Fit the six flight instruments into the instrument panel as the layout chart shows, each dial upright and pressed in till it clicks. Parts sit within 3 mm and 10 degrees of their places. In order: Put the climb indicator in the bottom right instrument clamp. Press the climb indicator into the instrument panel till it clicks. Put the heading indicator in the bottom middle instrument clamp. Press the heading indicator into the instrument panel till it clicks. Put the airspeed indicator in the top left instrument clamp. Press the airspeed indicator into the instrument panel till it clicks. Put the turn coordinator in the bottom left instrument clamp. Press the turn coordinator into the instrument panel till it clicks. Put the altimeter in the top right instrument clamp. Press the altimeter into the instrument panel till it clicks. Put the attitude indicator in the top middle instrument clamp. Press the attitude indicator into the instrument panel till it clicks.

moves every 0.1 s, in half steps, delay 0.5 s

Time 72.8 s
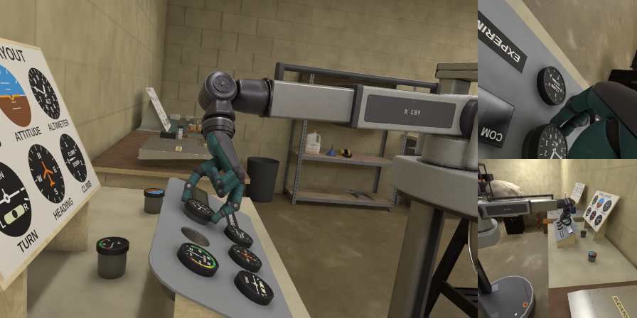C510 R488550412451576457587540472052t514513622i524579623m506580623r492529564l483531556e511500446

R502494502t499496500i500505500m500505500r500500501l500500501
R502492500t500494500i500507500m500507500r499501505l499500505
R504486500500500502500t501497500r499501506
R502482500502502506500l500501509
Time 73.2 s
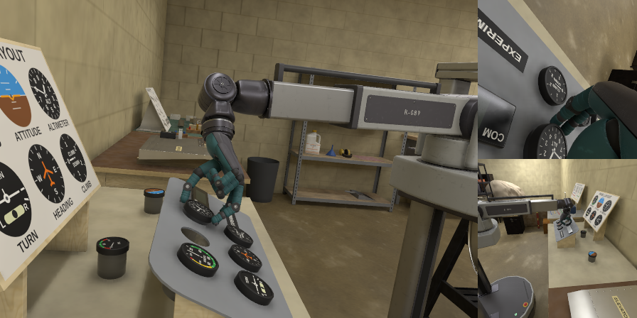C510 R488551412451576457587540472056t515511623i524581623m506582623r493529564l483531556e511500446

R492476506501502510500r500500506l500501505
R477474511503502514500r500500505l500500506
R467482510503502512500r500501503l500500505
R468494508502502508500r500501502
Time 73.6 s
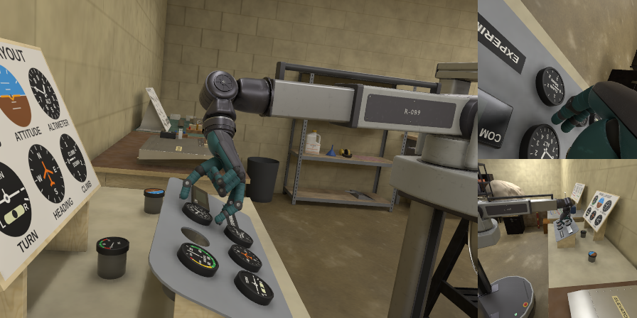C510 R488549412451576457587540472066t514506622i524587623m506587623r492529568l482531559e511499446

R476508505r500501502l500501502
R486516501l500501502
R494512500r499501501
Ri501500500
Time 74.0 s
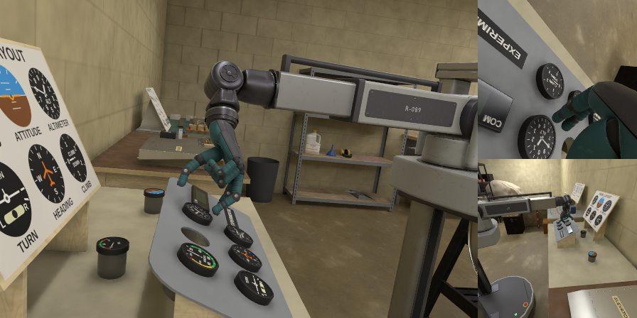C510 R486544413445572459583548472068t515506622i523589623m506589623r492530575l482531567e513495447

Ri502501500
hold
R494506500t500499500i503503500m500502500
R498500504500504500500t500495500i503508499m500505500
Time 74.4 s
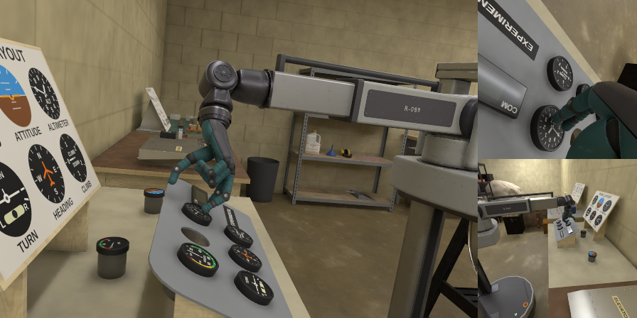C510 R482545414443571459582549471067t515506623i522588623m506589623r492531577l482532570e511495447

R499490510500508496500t500492499i503512497m500508499
R498476530499514488500t500492499i503514496m500508499
R495464554495522480500i500505499
R488464577493532472500i499500500m500503500
R477468595494538466500i498497501
R467474606494542466500
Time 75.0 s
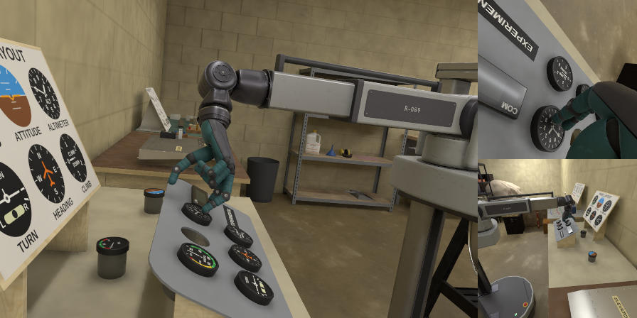C510 R482545415443572460582548471071t515504623i523590623m506591623r491532578l481532570e510495448

R460482612494544470500
R456492618493546474500
R454500618493548478500
R450510616493550484500
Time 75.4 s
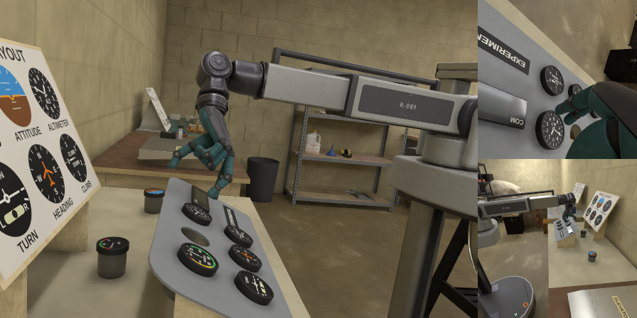C510 R481539425448578467582536456088t515497622i525600620m507599622r491532578l481532570e507490457

R448518615493550490500
R446526613492550494500
R446534609494552500500
R447546603496554504500
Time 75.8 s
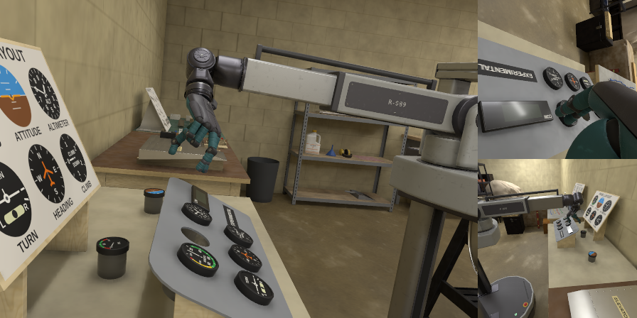C510 R474535449458588477570515430087t515497622i524598621m507599623r491532578l481532570e497488480

R447556597496554508500
R449566588497556512500
R456572574497556512500
R467572550500548508500
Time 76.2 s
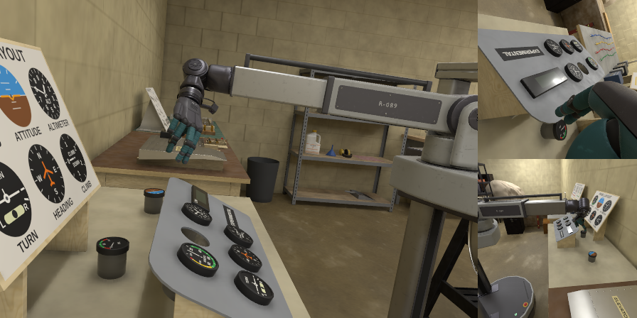C510 R463539474460591486541504409087t515497622i524598621m507599623r491532578l481532570e493492503

R478566529502540504500
R489548511504526502500
R496530502502514502500
R498514496502506500500
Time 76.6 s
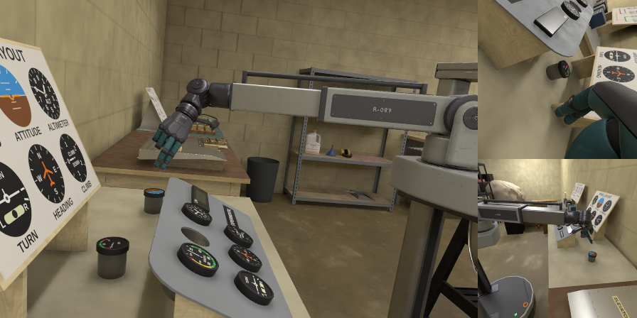C510 R451550496454589499502500400087t515497622i524598621m507599623r491532578l481532570e495504519

R500506496
hold
hold
hold
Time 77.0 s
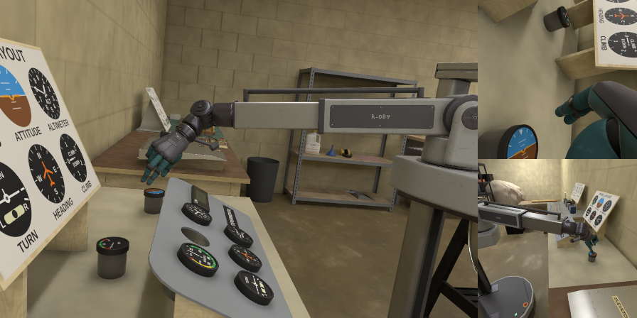C510 R446562504453588511475499403087t515497622i524598621m507599623r491532578l481532570e498516521

hold
R502510498t500504500i500497501m500496500
R504520498t500508500i500494501m500492500
R502530498t500510500i500491502m500490500
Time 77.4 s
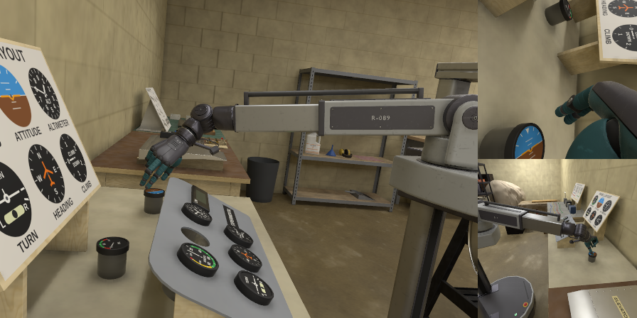C510 R446565504454587514471500404087t515497622i524598621m507599623r491532578l481532570e498517520

R500534498t500511500i500491501m500489500
R500530498t500510500i500491501m500489500
R500520498t500508500i500490500m500489500
R500510500t500501501i500490500m500495500
Rt501499500i500499500m500498500
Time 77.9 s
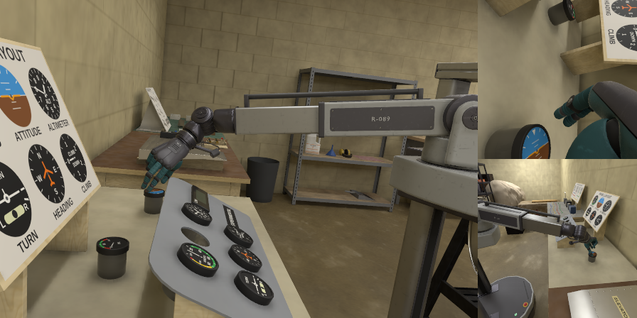C510 R447568504454587514471500404076t515502622i524594622m506594623r491532578l481532570e499519520

Rt501512499i499496500m500493499r500499497l501500498
Rt502525496i499491500m500488498r500499496l502499496
Rt502527494i499488499m499485496r500499496
Rt502527494i499484499m499482496r500499496l502500496
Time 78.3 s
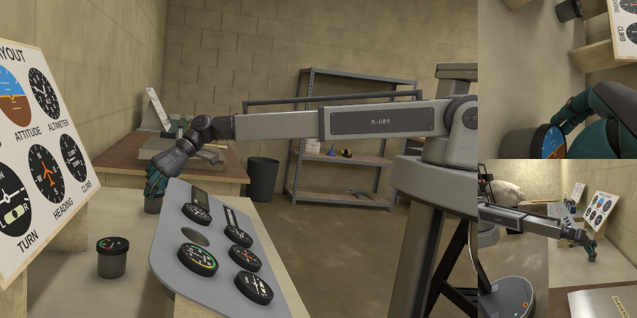C510 R447573504454587514471500404055t515511622i524582623m506582623r491532578l481532570e499524520

Rt502529492i499483498m500480495r500499496l502500496
Rr500499496l501500496
Rt502530492r500499496l501499496
Ri498485498r500499496l500499496
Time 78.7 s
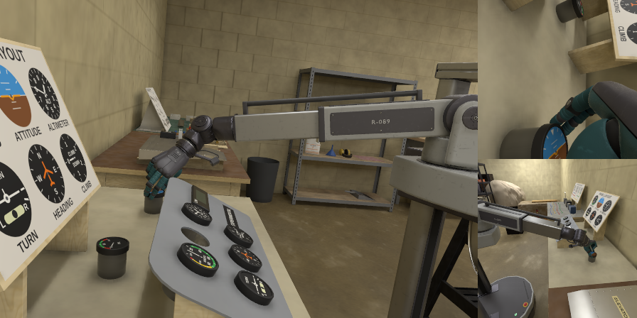C510 R447573504454587514471500404053t515513622i523580623m506581623r491531575l482531567e499524520

R498500498r500499496
R498490498r500499496l500501498
R498478494500504500500r500500496
R493458478500512500500
R486440457500522500500
R485426433502530500500m499482496r500500497l501500500
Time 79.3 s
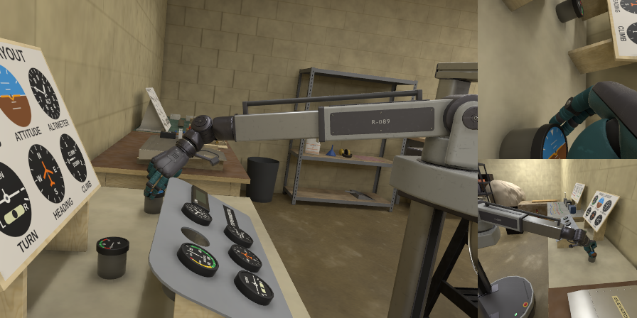C510 R447573504454587514471500404052t515513622i524579623m507580623r491529569l483530559e499524520

R484418415502536500500
R489420405502540502500
R493426404502540502500
R499434408500538502500
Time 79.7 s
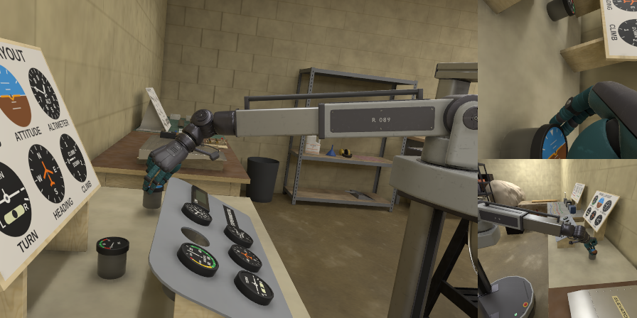C510 R446567501455588517465500406052t515513622i524579623m507580623r492529566l483531557e499520517

R501438410500538504500
R506446412500538504500
R511450410500538504500
R517452409500540506500
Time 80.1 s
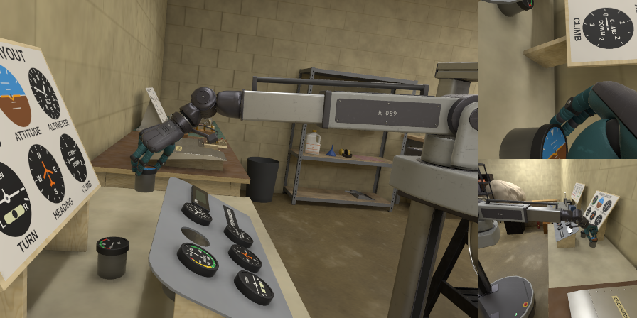C510 R444551484461587530441501419052t515513622i523579623m506580623r492528565l483531556e501506497

R521456411500540506500
R527460409498540508500
R529464409498542508500
R535470410498544508500
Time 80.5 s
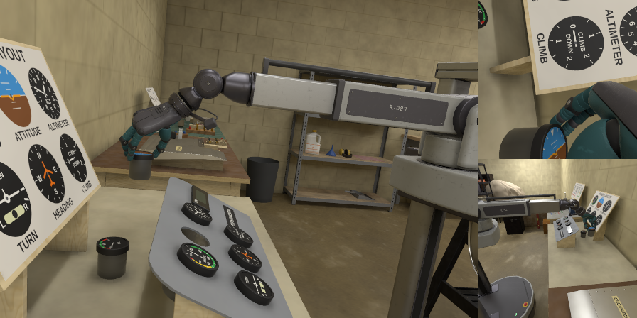C510 R445538466469587539421499439052t515513622i523579623m506580623r492528565l483531556e504496473

R541474408495544510500
R549478406493546512500
R555482405493548512500t500530492m500481495
R563490405491552512500
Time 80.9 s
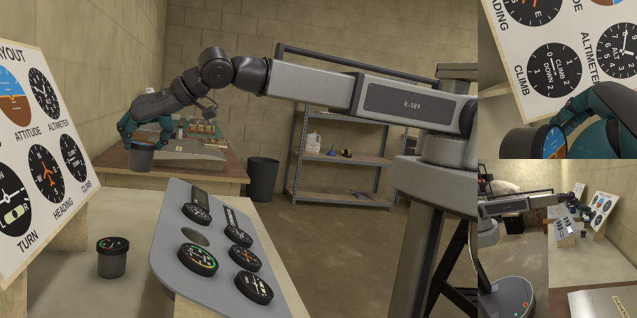C510 R450529447477586546407494464052t515513622i523579623m506580623r492528565l483531556e509489448

R573498402487554513500
R583510402485558515500
R587520406483560515500
R588532414479558517500
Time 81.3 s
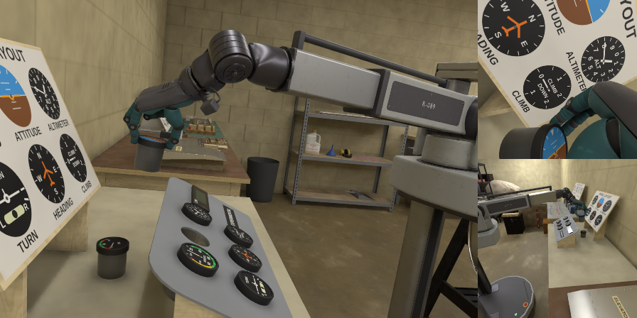C510 R460524427486587548401486497052t515513622i523579623m506580623r492528565l483531556e515486423

R586544424477556517500
R567550443479550513500
R544550462482540509500
R519542481486528503500
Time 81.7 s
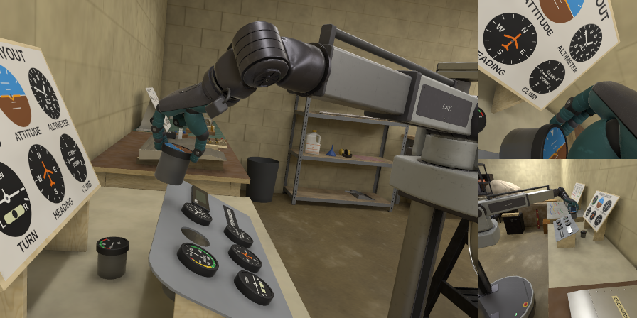C510 R477524407494590543410476537052t514513622i524579623m507580623r492528565l483531556e524487397

R504528494492518502500
R496514500496508500500
Rt503530492
R500500502
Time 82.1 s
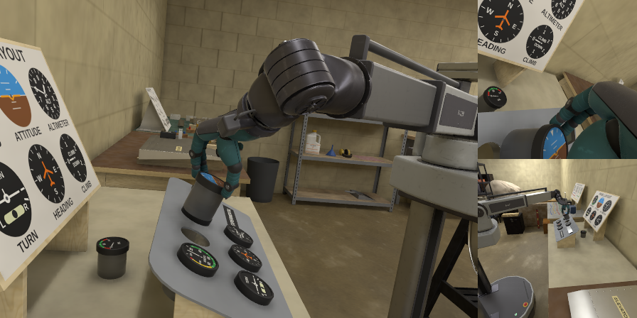C510 R493533392495595530434474571052t514513622i524579623m506580623r492528565l483531556e533493379

hold
hold
hold
R498500504
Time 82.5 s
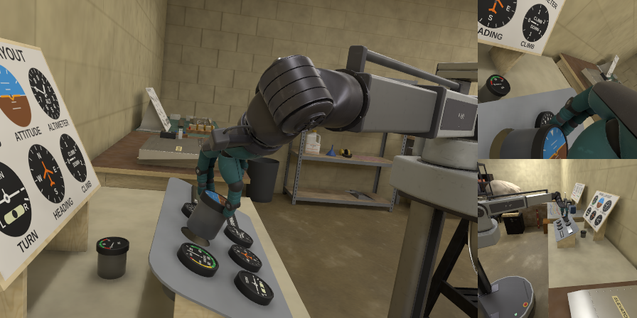C510 R494538389496597525443477579052t514513622i524579623m506580623r492528565l483531556e532497375

hold
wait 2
R496500498496502500500
R494500496496502502500
R494500498498502502500
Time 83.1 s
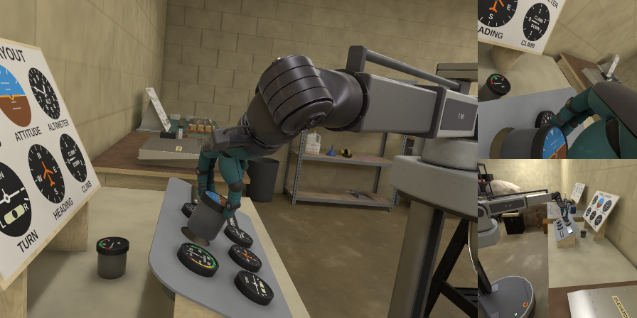C510 R495539390497597525443478579052t515513622i524579623m506580623r492528565l483531556e532497376

R496502500
R494506502
R494508502
R494508502
R494508502
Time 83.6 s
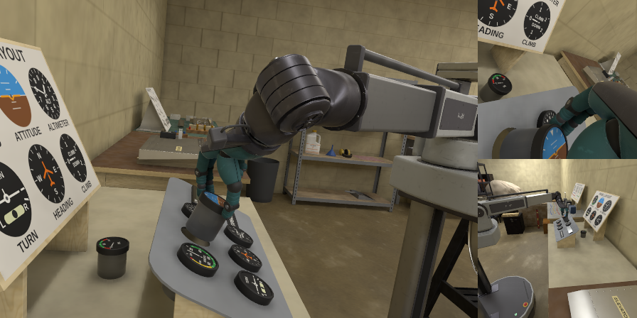C510 R494539389497597523444479580052t515513622i524579623m506580623r492528565l483531556e531497376

R494508502
R496506500
R496502500
R498500502
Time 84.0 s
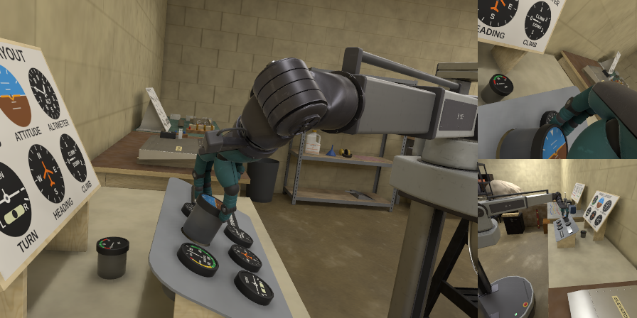C510 R493540389496597523444479580052t515513622i524579623m506580623r492528565l483531556e530498375

hold
hold
R494508500
R488520499
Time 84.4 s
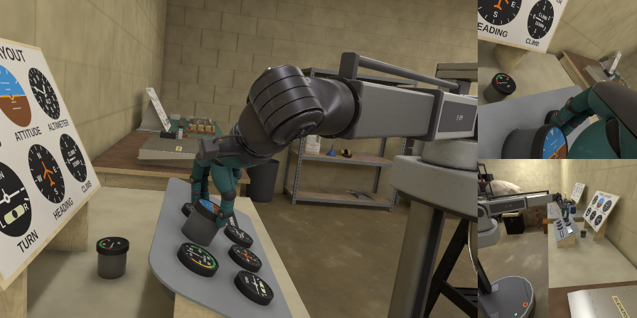C510 R492542389497597523444479580052t515513622i524579623m506580623r492528565l483531556e529500375

R486526501
R486524501
R490518501
R492512500
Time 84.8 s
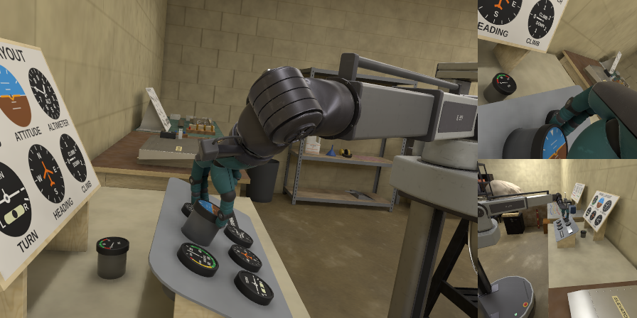C510 R492542389496597523444479580052t515513622i524579623m506580623r492528565l483531556e529500375

hold
R498500502
hold
hold
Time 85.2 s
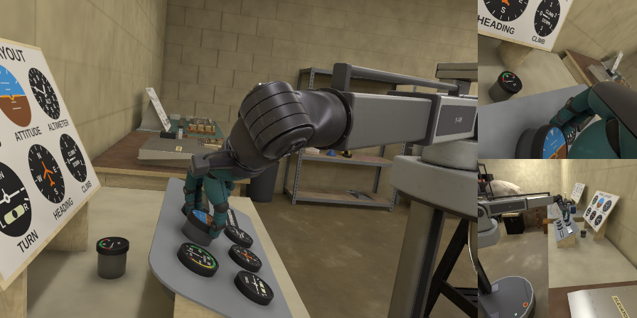C510 R490547388497597523444479580052t515513622i524579623m506580623r492528565l483531556e527504375

R498500502t502522495i499488499m499486497
R498502502t501508499i500496500m500495499r500500499
R498502502t500499500i500501500m500501500r500500501l500500501
R498502500r499500500l499500500
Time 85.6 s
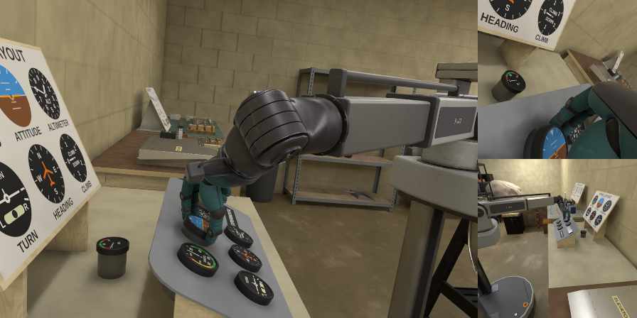C510 R489549388496597523444479580052t515513622i524579623m506580623r492528565l483531556e526506374

R498500500t499500500i500501500m500501500r500500499l500500499
R500496502t499500500i500501500m500501500r500500499l501500500
R502492502t499498500i500503500m500503500l501500500
R502492502498500500500t500495499i500506500m500506500r500500503l500500502
R504488500498500496500i500506500m500506500l500500509
